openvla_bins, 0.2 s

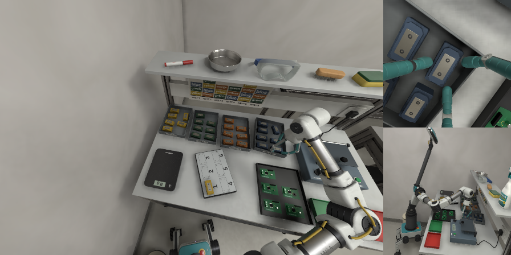R 513 131 763, 4 57 82, -23 80 -55, 47, tips 0 -30 200, 26 15 199, -25 15 199. Base. Camera 737, -1 -57 -82

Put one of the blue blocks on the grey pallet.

128 130 132 128 128 128 76 128 128 128 128 128 128 128 128 128 128 128 128
